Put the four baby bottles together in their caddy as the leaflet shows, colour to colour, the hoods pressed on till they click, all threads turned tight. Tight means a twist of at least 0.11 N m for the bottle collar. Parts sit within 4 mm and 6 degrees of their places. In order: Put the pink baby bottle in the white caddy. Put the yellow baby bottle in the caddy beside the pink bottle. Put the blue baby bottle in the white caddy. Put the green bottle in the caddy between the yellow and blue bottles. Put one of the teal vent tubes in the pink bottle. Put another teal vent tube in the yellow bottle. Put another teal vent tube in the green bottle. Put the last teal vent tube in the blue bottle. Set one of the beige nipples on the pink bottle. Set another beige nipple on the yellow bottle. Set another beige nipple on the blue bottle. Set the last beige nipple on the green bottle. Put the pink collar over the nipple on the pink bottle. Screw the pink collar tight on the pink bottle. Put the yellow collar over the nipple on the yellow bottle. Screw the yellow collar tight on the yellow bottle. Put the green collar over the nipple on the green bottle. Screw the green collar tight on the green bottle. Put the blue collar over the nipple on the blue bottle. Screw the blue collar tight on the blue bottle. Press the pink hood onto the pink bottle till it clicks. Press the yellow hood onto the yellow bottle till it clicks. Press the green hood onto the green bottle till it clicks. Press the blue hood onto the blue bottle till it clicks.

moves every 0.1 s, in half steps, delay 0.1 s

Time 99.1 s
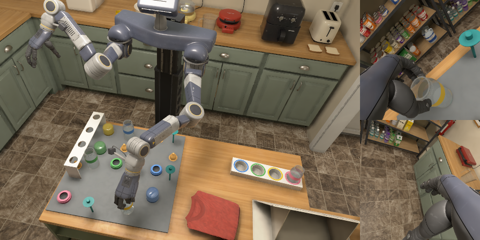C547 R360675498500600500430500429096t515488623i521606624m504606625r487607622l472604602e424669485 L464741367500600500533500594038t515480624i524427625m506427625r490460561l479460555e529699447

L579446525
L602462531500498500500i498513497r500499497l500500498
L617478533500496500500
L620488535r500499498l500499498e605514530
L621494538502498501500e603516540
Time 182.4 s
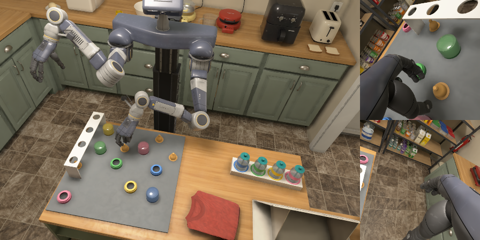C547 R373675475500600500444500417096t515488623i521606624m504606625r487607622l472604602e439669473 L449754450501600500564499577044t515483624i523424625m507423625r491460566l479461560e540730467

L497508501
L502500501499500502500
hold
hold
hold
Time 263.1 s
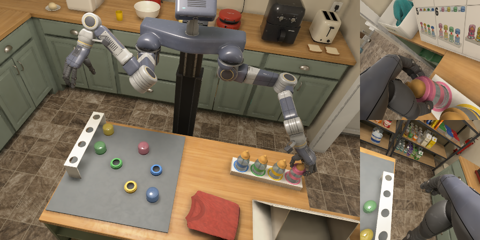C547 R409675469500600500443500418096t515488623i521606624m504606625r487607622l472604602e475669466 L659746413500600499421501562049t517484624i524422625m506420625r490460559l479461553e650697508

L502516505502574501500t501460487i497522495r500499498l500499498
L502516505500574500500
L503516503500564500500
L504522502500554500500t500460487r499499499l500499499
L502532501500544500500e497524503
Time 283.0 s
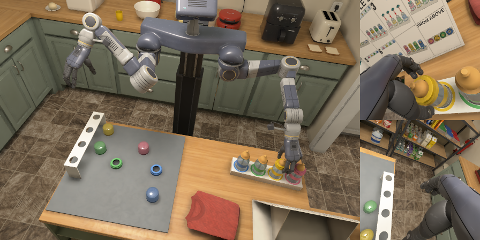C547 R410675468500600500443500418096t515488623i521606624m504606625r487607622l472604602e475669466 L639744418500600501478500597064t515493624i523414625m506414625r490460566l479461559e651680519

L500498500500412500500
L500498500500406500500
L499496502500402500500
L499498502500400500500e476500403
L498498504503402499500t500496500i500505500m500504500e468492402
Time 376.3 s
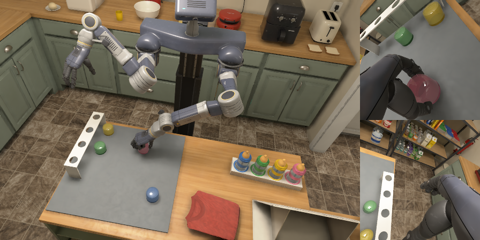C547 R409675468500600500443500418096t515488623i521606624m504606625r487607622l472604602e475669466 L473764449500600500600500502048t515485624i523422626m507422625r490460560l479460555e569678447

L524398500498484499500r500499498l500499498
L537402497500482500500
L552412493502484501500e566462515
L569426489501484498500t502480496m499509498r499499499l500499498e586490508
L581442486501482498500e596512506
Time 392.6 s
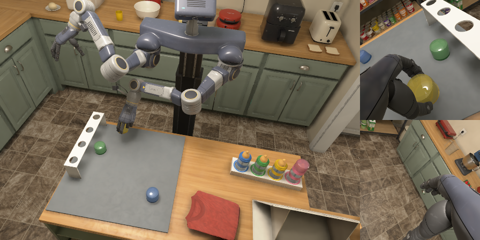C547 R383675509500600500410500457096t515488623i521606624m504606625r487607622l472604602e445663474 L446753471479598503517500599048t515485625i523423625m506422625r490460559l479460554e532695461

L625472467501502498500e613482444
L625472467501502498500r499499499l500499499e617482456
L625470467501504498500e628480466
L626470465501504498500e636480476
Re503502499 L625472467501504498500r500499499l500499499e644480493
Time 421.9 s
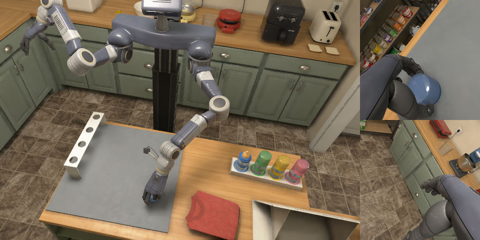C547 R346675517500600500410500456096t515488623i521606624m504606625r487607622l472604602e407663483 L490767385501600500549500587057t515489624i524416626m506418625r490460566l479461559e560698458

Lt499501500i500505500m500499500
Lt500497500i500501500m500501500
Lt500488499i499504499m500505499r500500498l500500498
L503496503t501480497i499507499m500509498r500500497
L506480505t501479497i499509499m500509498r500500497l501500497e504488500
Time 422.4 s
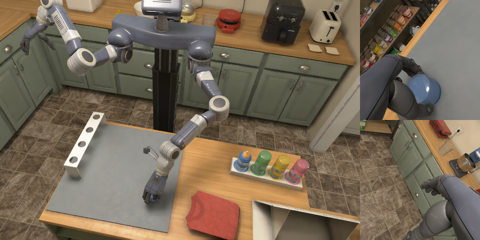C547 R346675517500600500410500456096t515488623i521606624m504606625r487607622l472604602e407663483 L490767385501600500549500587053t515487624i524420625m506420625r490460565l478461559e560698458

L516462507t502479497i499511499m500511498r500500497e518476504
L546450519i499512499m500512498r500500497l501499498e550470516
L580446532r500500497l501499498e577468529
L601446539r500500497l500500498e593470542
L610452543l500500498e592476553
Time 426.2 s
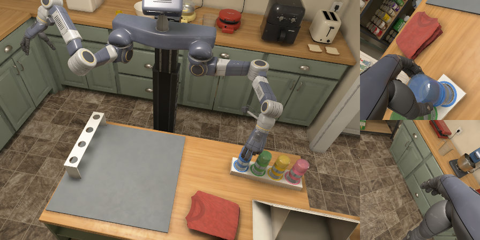C547 R346675517500600500410500456096t515488623i521606624m504606625r487607622l472604602e408663483 L597735425508599514549484586049t516486625i524422626m506422625r490458556l478458551e613685516

L498508504502500496500e498494490
L501504507e500496500
L504500511497500501500e502502510
L505502513490500507500e506516529
L505502513482500511500e509532539
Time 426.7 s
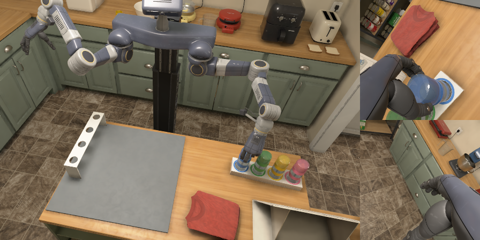C547 R346675517500600500410500457096t515488623i521606624m504606625r487607622l472604602e407663483 L597737426510598517549480585050t514487624i524421625m506421625r490457556l478458551e613684515

L505502509479500512500e507534543
L503502508480500511500
L500502504485500509500
L499502502t502478496
hold
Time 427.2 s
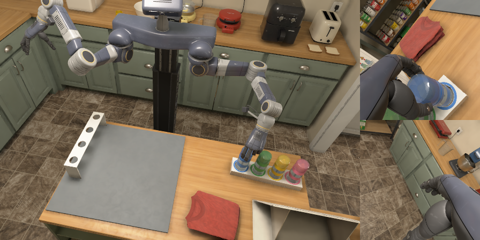C547 R346675517500600500410500457096t515488623i521606624m504606625r487607622l472604602e407663483 L598738427500600500550500587051t514487624i524421625m506421625r490457556l478458551e614693525

L497500501500500500500
hold
hold
L500502504t503473495i498513498m501512497
L501508503t504461489i498519497m500518495
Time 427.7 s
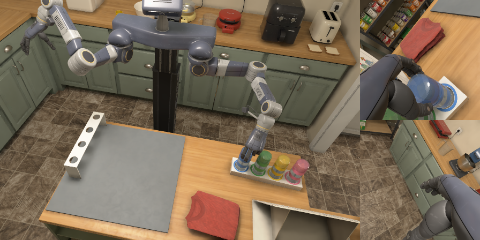C547 R346675517500600500410500456096t515488623i521606624m504606625r487607622l472604602e408663482 L598739427500600500550500587051t515487624i524421625m506421625r490457556l478458551e614693525

L499512502t504459487i498520496m500520494
L499518502t504458487i498521496
L499522502
L501526503
L501530503
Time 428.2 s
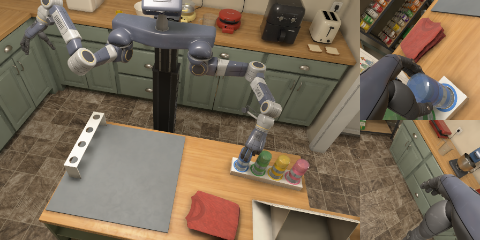C547 R346675518500600500410500456096t515488623i521606624m504606625r487607622l472604602e408663482 L598739427500600499549501587050t515486624i525421625m506421625r490457556l478458551e614694525

L501530503
L501530503
hold
hold
L501512503502502501500t502478496i499511499m500510498
L501496503502504501500t500499500i500500501m500501500
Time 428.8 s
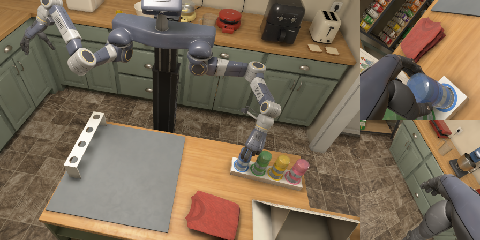C547 R345675518500600500410500456096t515488623i521606624m504606625r487607622l472604602e408664482 L598740427500600499549501587050t515486624i525422625m506421625r490457556l478458551e614695525

L502494501t500501500i500499500m500499500
L501496503500502500500t500502500i500498500m500498500
Lt500503500i500497500m500497500e500494500
Lt500507500i499493500m500493500r500501502l500501501
Lt500504500r500500504l501503503
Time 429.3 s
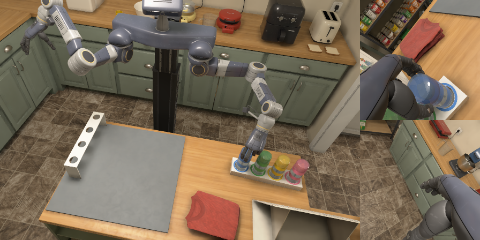C547 R346675517500600500410500457096t515488623i521606624m504606625r487607622l472604602e408663482 L598739427500600500551500586058t515490624i525418626m506418625r490457556l478458551e614694525

Lt500501500i499498500m500498500r500501504l500501504
Ll500501503
Lr500503504l500499504
L499488502t500499500r500502504
L499468502r500501504
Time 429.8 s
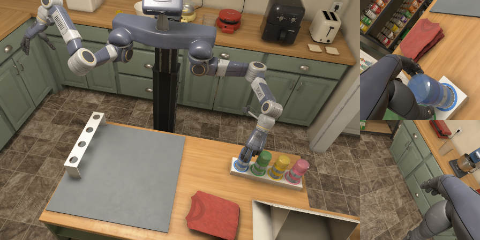C547 R346675517500600500410500456096t515488623i521606624m504606625r487607622l472604602e408663482 L598739427500600500551500586064t515493624i524414626m506414625r490460563l478460557e614694525

L498450504l500500501
Re503502499 L497438507r500500502e501464498
L487440525l500501501e501462518
L470452552l501501502
L456464577
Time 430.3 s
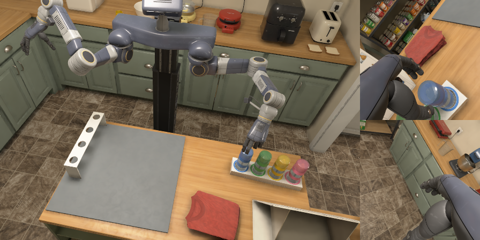C547 R346675517500600500410500456096t515488623i521606624m504606625r487607622l472604602e408663483 L595724432500600500551500586063t515492624i524414626m506414625r490460566l478460559e614686530

L447470597e494488581
L444478600502502501500e494532572
L447484592e492612536
L461488572e488632501
L478492547502498501500e487588490
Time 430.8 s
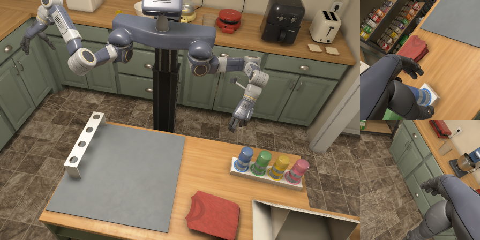C547 R346675518500600500410500457096t515488623i521606624m504606625r487607622l472604602e408663483 L582718455500600499552501586063t515492624i524414626m506414625r490460566l479460560e613696544

L488496527e493544497
Le498516495
hold
hold
L499500502
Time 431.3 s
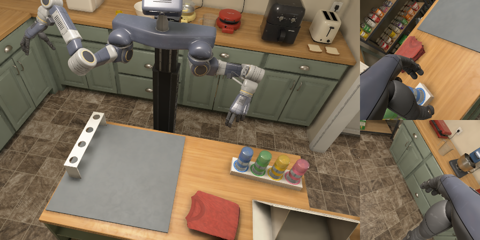C547 R346675517500600500410500456096t515488623i521606624m504606625r487607622l472604602e408663482 L580718460500600500551500586063t515492624i524414626m506414625r490460566l479460560e611708543

hold
hold
hold
L499500502
hold
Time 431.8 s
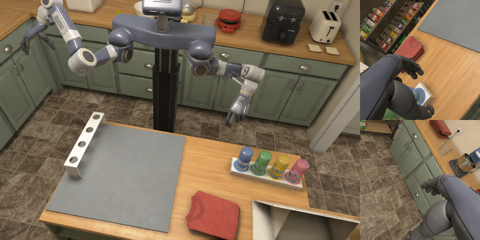C547 R346675517500600500410500456096t515488623i521606624m504606625r487607622l472604602e408663482 L579718460500600500551500586063t515492624i524414626m506414625r490460566l479460560e611708543

hold
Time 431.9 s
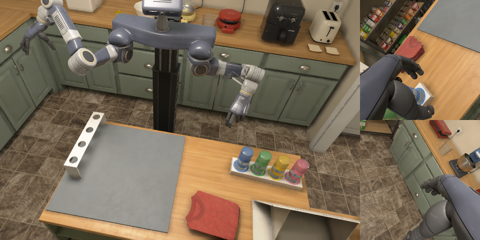C547 R346675517500600500410500456096t515488623i521606624m504606625r487607622l472604602e408663482 L579718460500600500551500586063t515492624i524414626m506414625r490460566l479460560e611708543

hold
hold
hold
hold
hold
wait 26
done
